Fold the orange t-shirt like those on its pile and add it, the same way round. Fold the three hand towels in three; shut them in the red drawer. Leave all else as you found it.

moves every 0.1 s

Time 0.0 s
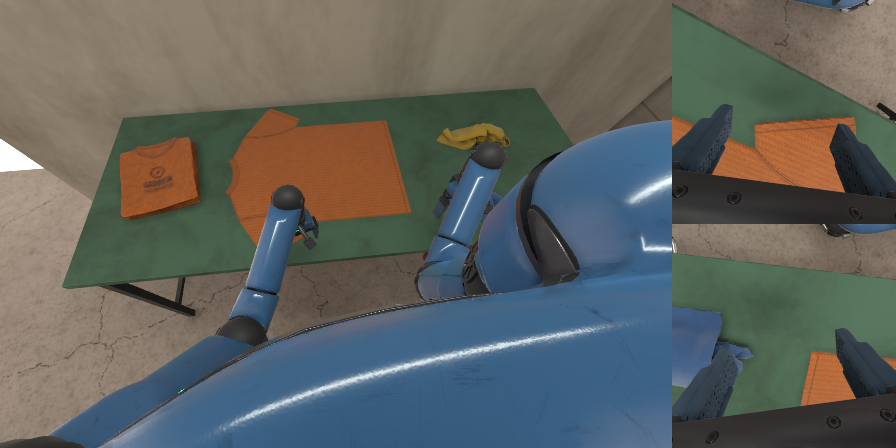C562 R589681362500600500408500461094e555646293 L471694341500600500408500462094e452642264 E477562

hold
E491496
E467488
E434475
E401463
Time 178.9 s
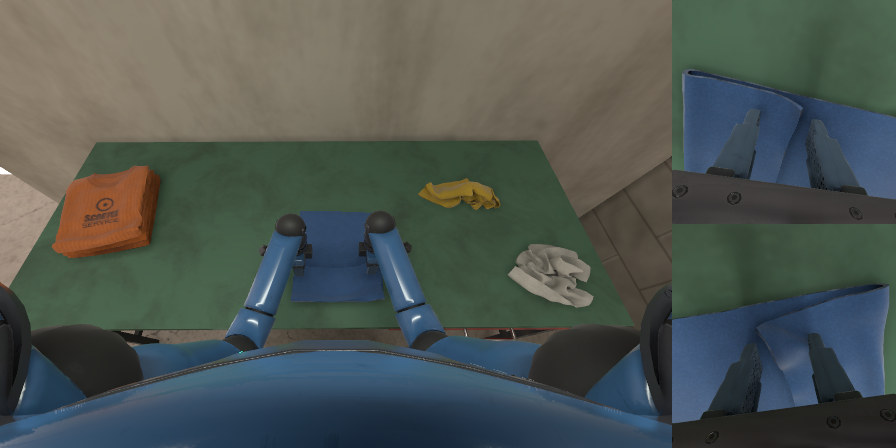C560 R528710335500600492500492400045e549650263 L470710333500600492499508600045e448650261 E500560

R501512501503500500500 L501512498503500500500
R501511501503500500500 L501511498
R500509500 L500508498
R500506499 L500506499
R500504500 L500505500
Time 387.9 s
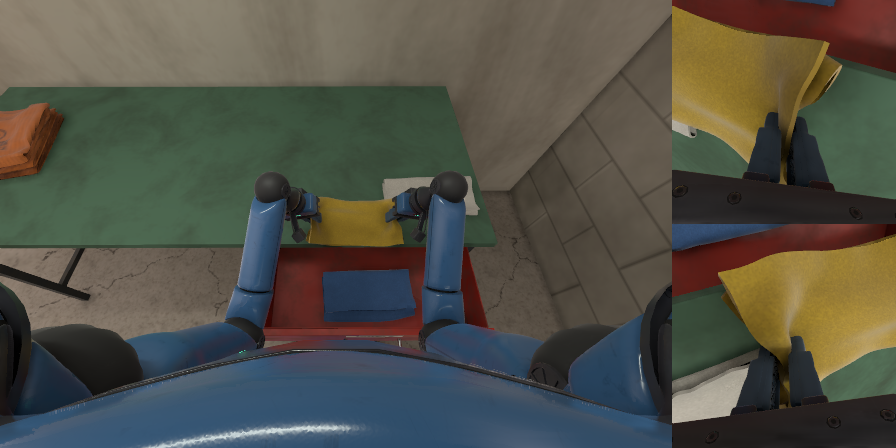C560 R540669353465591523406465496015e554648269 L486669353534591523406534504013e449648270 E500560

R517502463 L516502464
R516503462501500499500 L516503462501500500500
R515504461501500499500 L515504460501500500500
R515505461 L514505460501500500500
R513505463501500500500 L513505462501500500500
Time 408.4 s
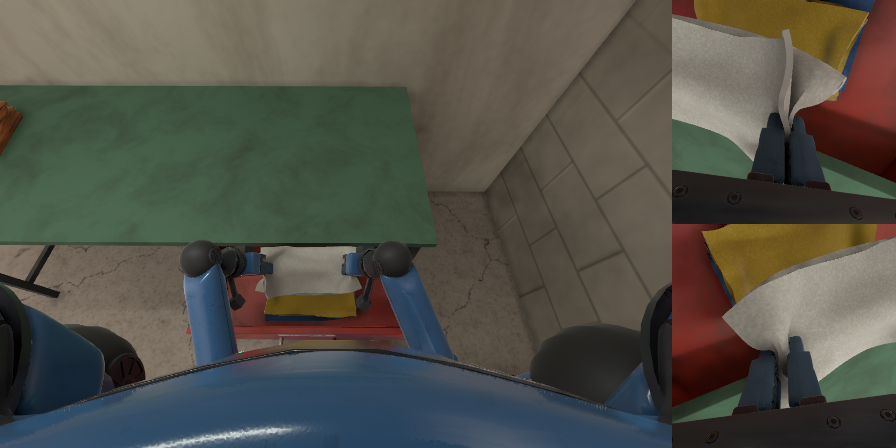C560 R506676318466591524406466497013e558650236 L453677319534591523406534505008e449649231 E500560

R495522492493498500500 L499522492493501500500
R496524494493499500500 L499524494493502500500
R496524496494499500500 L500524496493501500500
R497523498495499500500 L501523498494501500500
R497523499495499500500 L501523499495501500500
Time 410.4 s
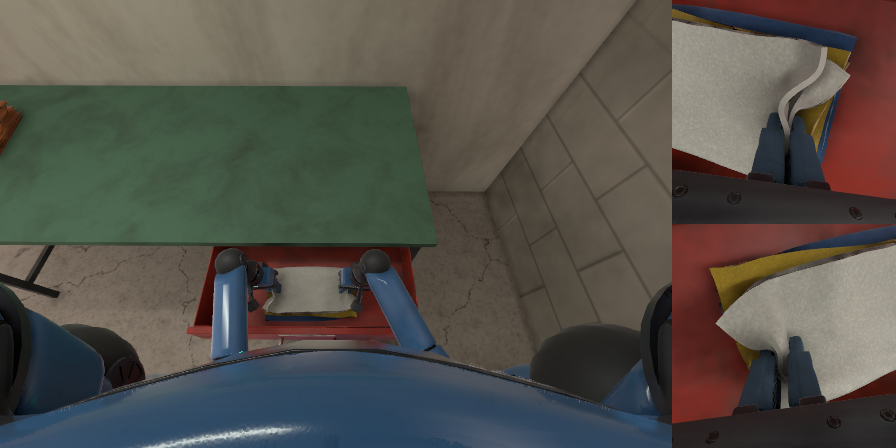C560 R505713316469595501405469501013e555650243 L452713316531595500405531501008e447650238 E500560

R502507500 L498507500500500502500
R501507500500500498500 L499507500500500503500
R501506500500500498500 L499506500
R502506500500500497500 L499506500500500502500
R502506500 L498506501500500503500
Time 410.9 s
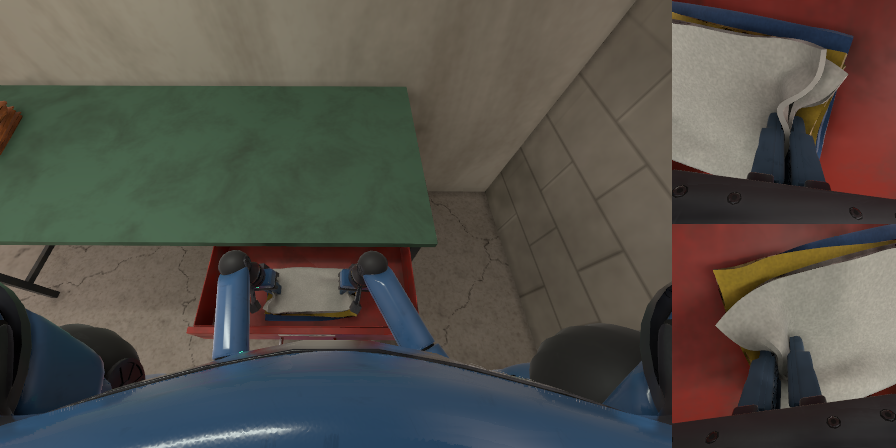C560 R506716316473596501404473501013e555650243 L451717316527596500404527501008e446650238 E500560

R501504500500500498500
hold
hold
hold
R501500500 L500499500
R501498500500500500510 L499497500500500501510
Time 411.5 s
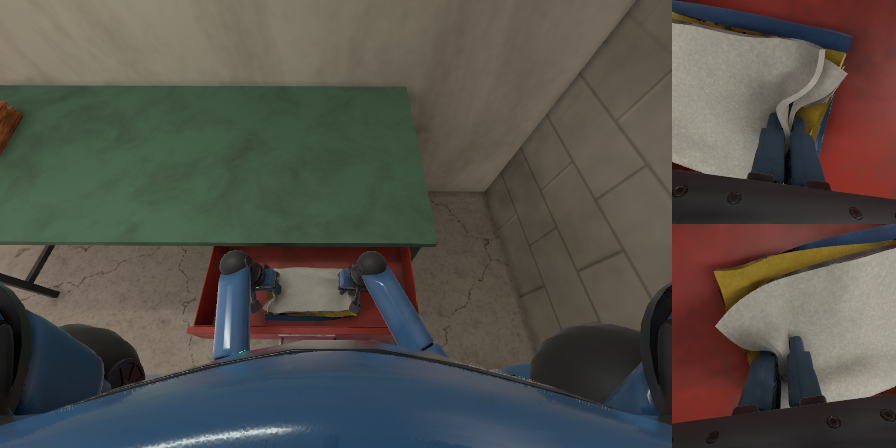C560 R506716316474597501403474501013e555650244 L451717316526596500404526501009e446650238 E500560

R502498500500500499500 L498498500500500501506
R503499500499500498515 L497499500500500501520
R505499500 L494499500500500502500
R508500499500500498528 L492499500500500502534
R508499499 L492499501
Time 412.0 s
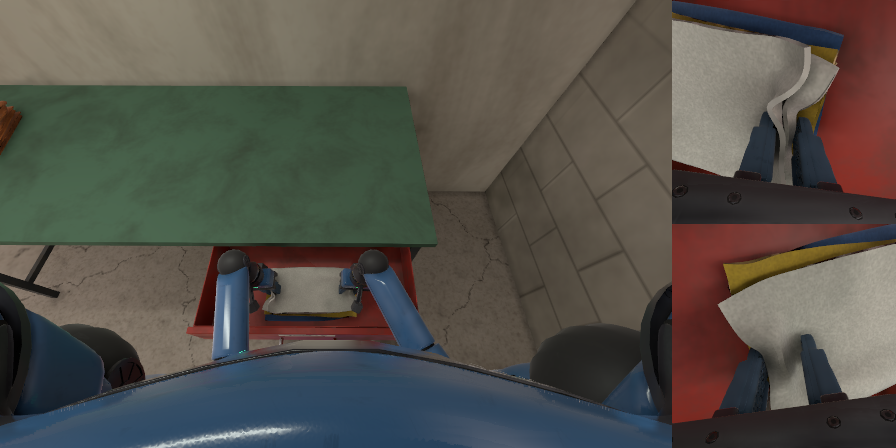C560 R508716315476597500403476501040e555650243 L449716316525597500403525501028e446650238 E500560

R508499500500500499516 L492499501500500502528
R508498500500500499500 L492498500
R507498500500500498500 L493497500
R505496500 L494496500500500502500
R505493500500501498500 L495493500500500503500
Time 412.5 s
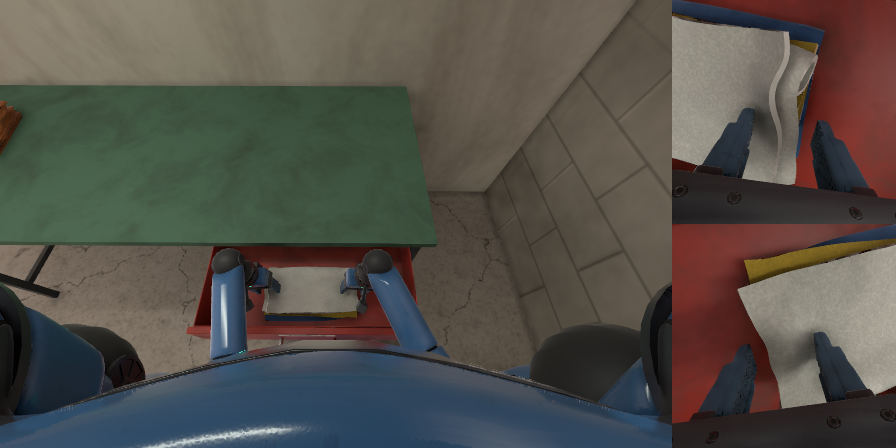C560 R512714316478597500403478501056e555650242 L445714316522598500402522501056e447650238 E500560

R505490500500501497500 L496490499500500502500
R504488500500500497500 L497487499500500502500
R503485500502500498500 L497485500502500502500
R503482500503500499500 L497482501503500501500
R503478500503500500500 L497478501503500501500
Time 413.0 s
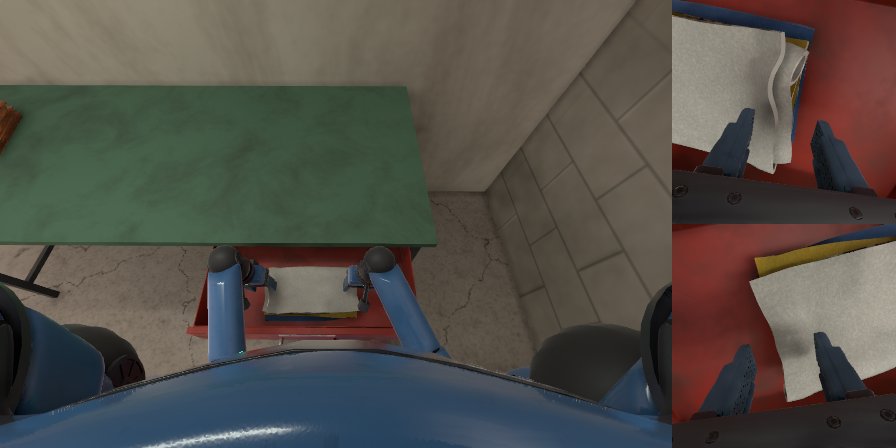C560 R514707315482598503402482501056e556650240 L443707316519598502402519501056e447650236 E500560

R502474501504500499500 L497475501504500501500
R502471502504500499500 L498472501504499500500
R502472502503500499500 L498472501503499500500
R501482501 L499482501502500501500
R500494500501500500500 L500494501
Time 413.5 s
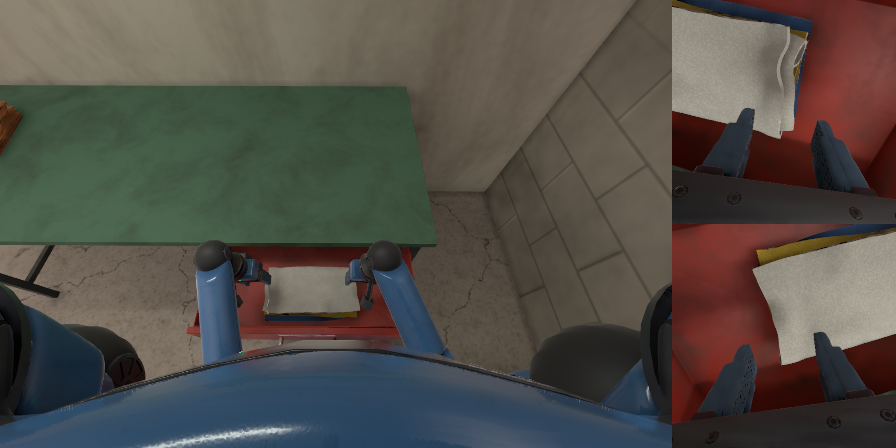C560 R515694316483598509401483500056e557650239 L442694317518598508402518502056e448649235 E500560

hold
hold
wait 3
R501500500
hold
hold
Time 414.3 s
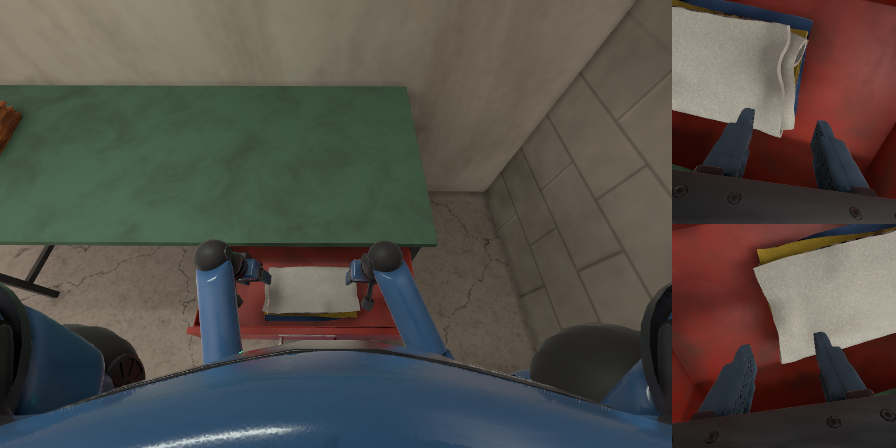C560 R515693316483598509402483500056e557650239 L442694317517598508402517502056e448649235 E500560

hold
R505496498501501499500 L508506490499500502500
R510491495502501497500 L517512481497500505496
R513490494503500496500 L519514479497500506500
R513490494503500497500 L517514482497500506500
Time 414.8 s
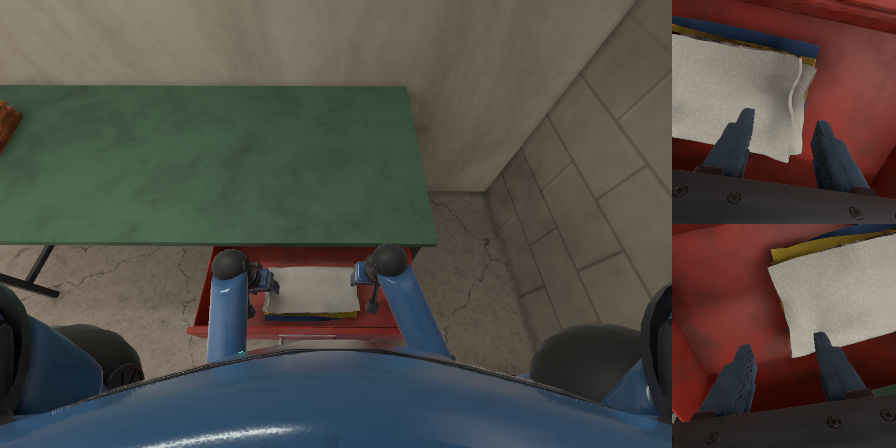C560 R520690314487598512401487500056e558650236 L449699310510599505401510501054e446648229 E500560

R513490494503501497500 L513515486497500506500
R512490495503501497500 L509516490497500505500
R512491495503500496500 L506516493498500504500
R512491495503500496500 L504517495
R512490493502500497500 L504517497500500501500
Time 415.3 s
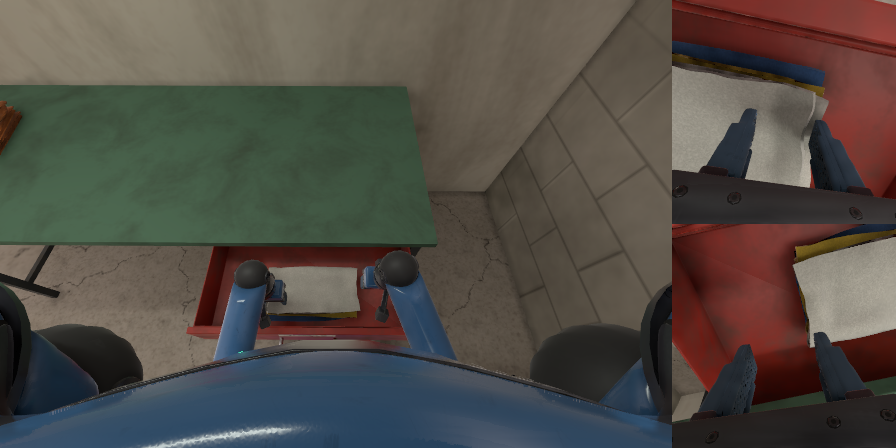C560 R527685311493598518400493500056e561648230 L453708305502600501400502501052e442647225 E500560

R512490494503500497503 L503517497499500501500
R513490495503501496500 L502515498499500501500
R513490494503501496500 L501513499500500501500
R512491494503500497500 L500512500500500501500
R511491495502500497500 L500510499
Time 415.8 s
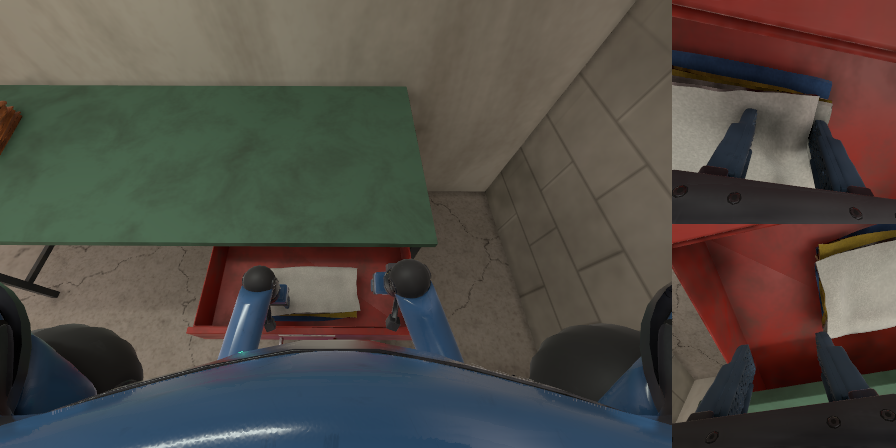C560 R533680308498597523400498501059e563647224 L453715305500600500400500501052e441647226 E500560

R507494497 L501507500
L500505500
L500503500
R500500500501500500500
L500497500
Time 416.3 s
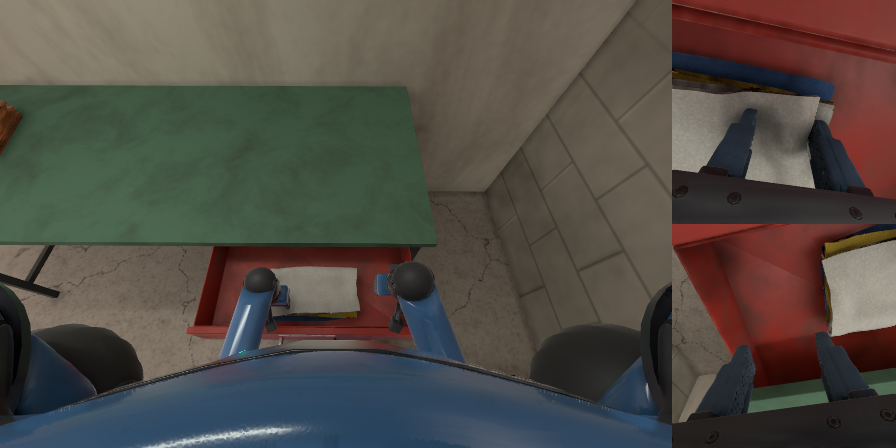C560 R535678307500597524400500501059e563646223 L453717305500600500400500501052e441648226 E500560

L500492500
L500487500
L500482500
L498478499501500500500
L496477497502500500500
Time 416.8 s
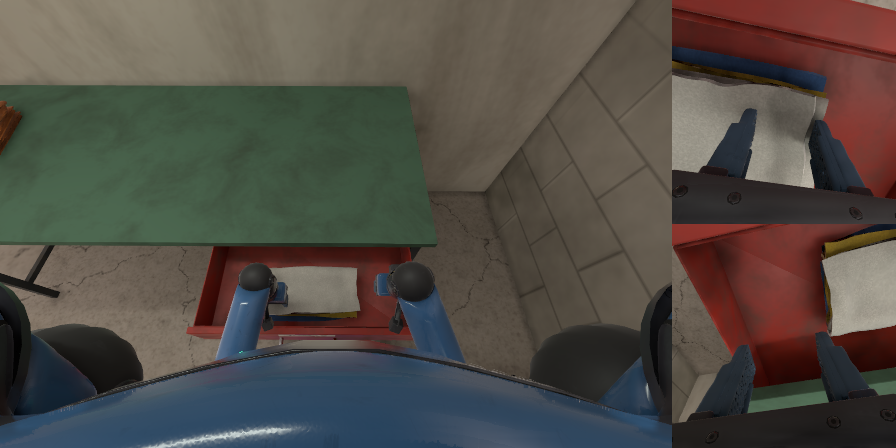C560 R535678307500597525400500501059e563646222 L453709304500600501400500501052e441647225 E500560

L493474494503500500500
L490470492503500500500
L487467490503500500500
L486467490503500500500
L491480493
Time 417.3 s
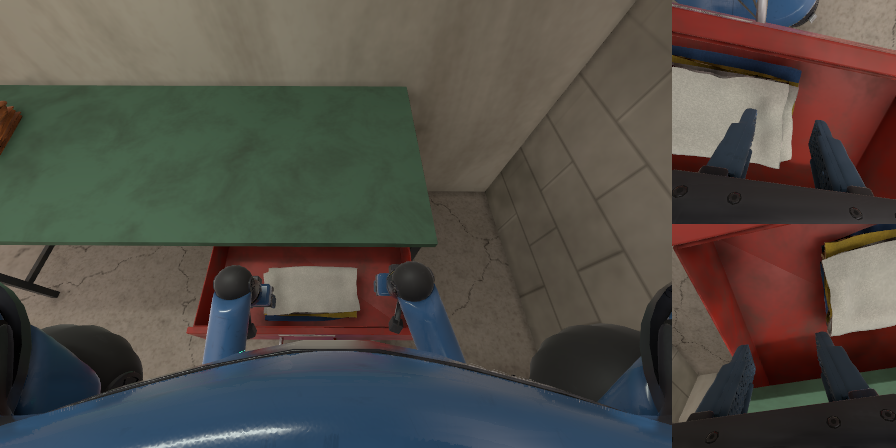C560 R535678307500597525400500501059e563646222 L447691300501600507400501501052e443645217 E500560

L497494497
hold
R500500501
hold
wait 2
L501500501
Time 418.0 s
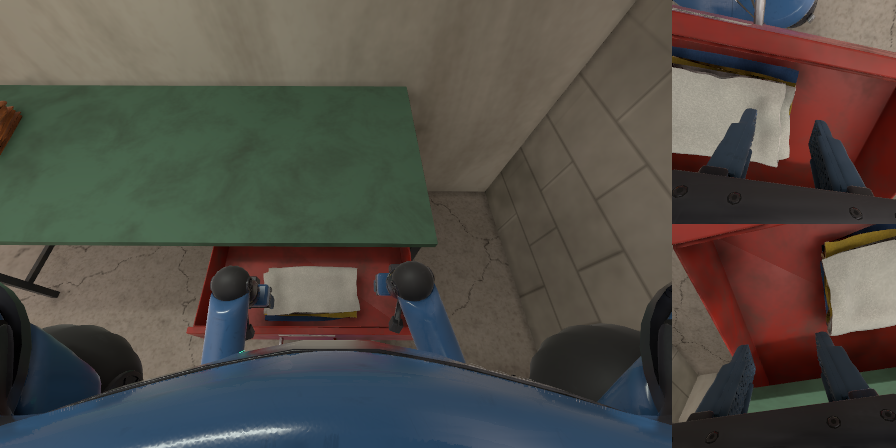C560 R535678307500597525400500501059e563646223 L447691299501600507400500501052e444644216 E500560

hold
hold
hold
L499498486500500500496
L498497474499500500491
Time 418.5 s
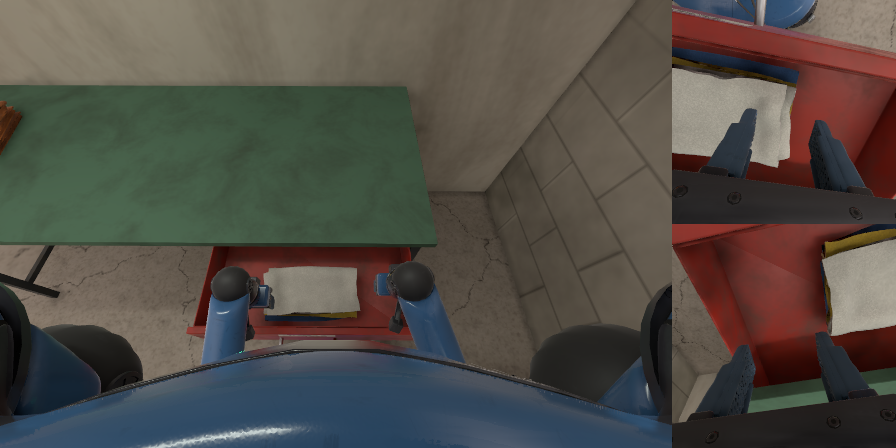C560 R535678307500597525400500501059e563646222 L447691297500600507400500501052e443644214 E500560

L498498471
L498499472499500500486
L498499475
L498500477499500500497
L498503478
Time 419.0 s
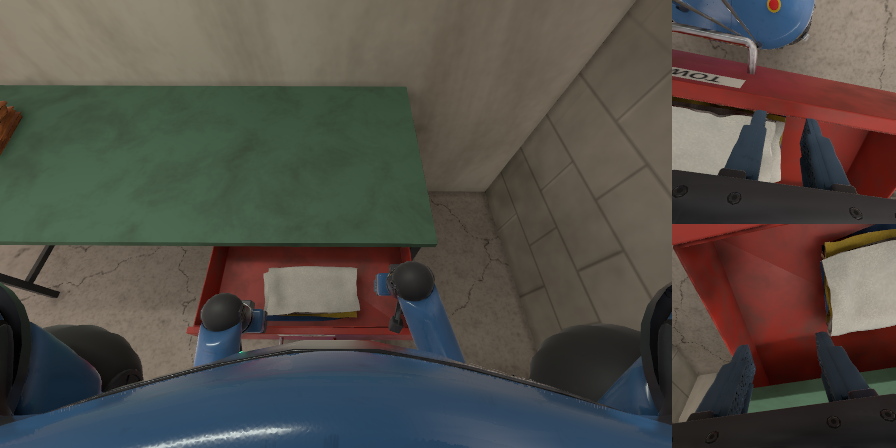C560 R535678307500597525400500501059e563646223 L445690283501600505400500501035e444636200 E500560

L499506479499500500495
L499509482
L499512486499500500500
L499515493
L500516499
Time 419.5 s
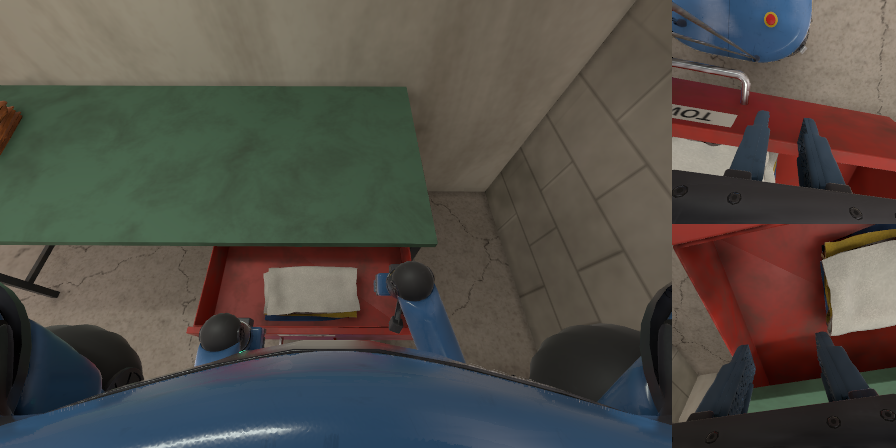C560 R535678307500597525400500501059e563646223 L445696275501600504400501501030e445631193 E500560

L500518501501500500500
L500520501
L500522500
L500522501501500500500
L500514501
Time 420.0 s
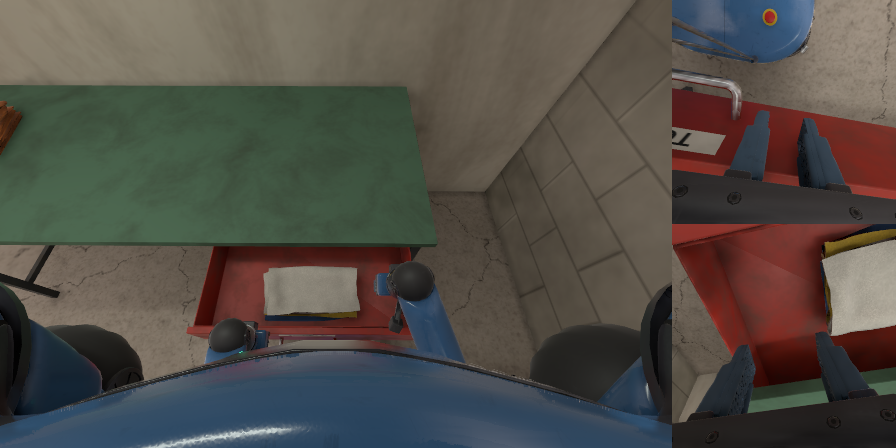C560 R535678307500597525400500501059e563646223 L445707275501600505400501501030e445632194 E500560

hold
hold
hold
L500500503501500500500
L500501507503500500500
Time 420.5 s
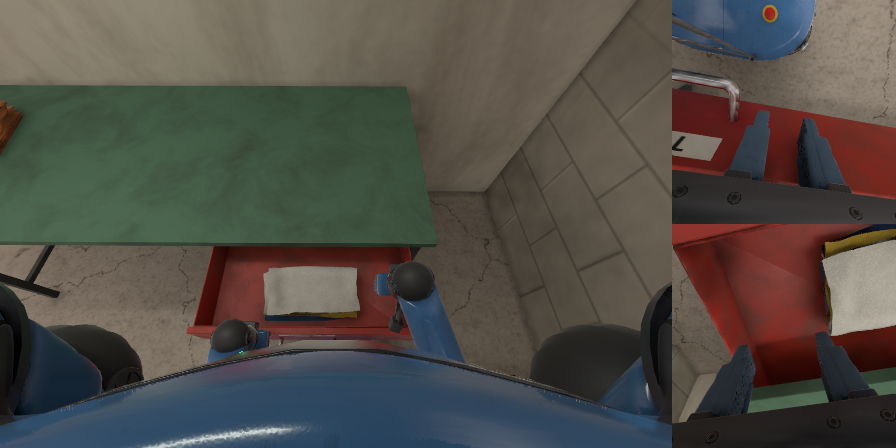C560 R535678307500597525400500501059e563646223 L445709276501600506400501501030e445632194 E500560

L500502510503500500500
L500501511503500500500
L500501513504500500500
L500501515504500500500
L500501516505500500500
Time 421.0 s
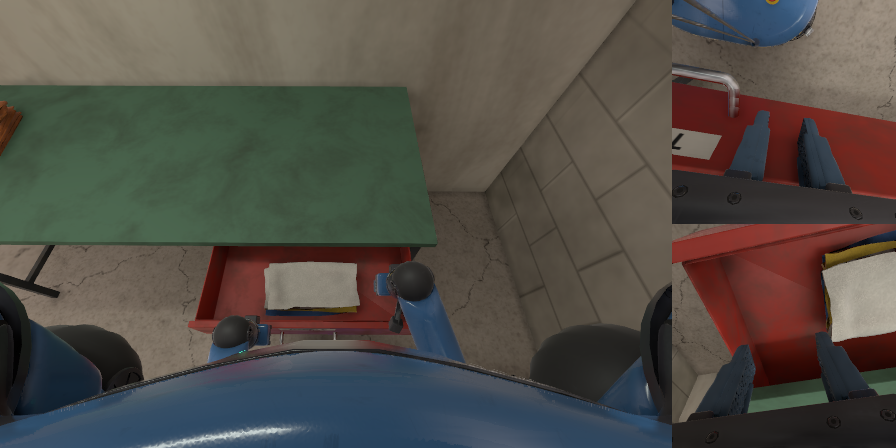C560 R535678308500597525400500501059e563646223 L445709282501599513400501501030e445634197 E500560

L500501518507500500500
L500501519507500500500
L500501520508500500500
L500501521508500500500
L500501522507500500500
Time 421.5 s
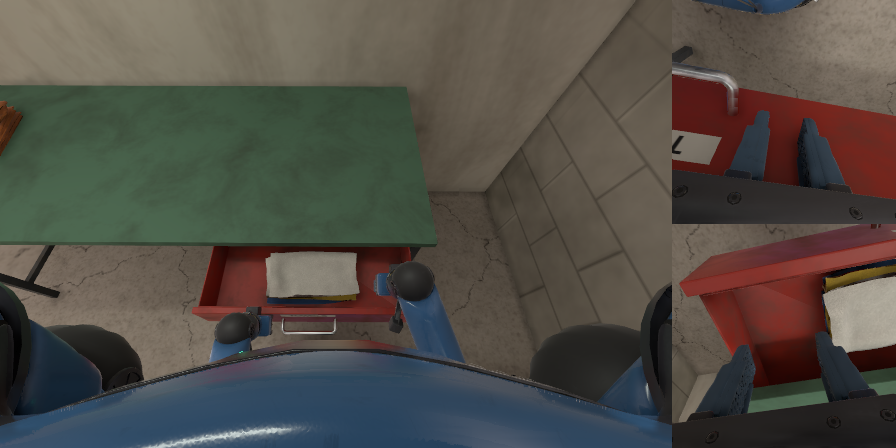C560 R535678308500597525400500501059e563646223 L445710292501597526400501501030e445635199 E500560

L500501524507500500500
L500500524508500500500
L500500524508500500500
L500500524508500500500
L500500524507500500500
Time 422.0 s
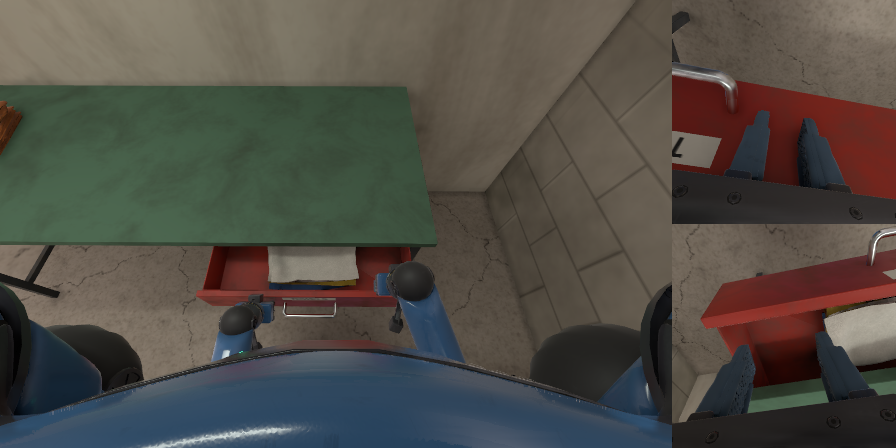C560 R535678307500597525400500501059e563646223 L445711304501592539400501501030e445638203 E500560

L500500523507500500500
L500500522508500500500
L500500522508500500500
L500500521507500500500
L500500521506500500500
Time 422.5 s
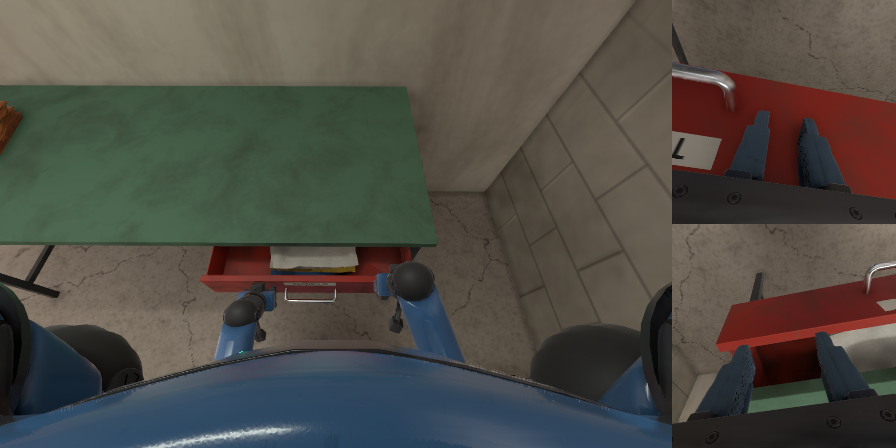C560 R535678307500597525400500501059e563646223 L445711316501586551400501501030e445641208 E500560

L500500521506500500500
L500500522506500500500
L500500522506500500500
L500500522506500500500
L500500521506500500500
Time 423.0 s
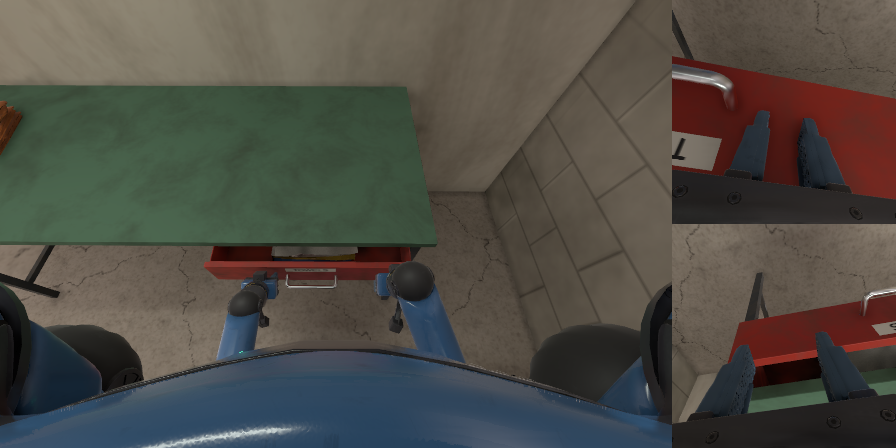C560 R535678307500597525400500501059e563646223 L445711326501581559400501501030e445644214 E500560

L500500521506500500500
L500500520506500500500
L500500519506500500500
L500500517506500500500
L500500516506500500500
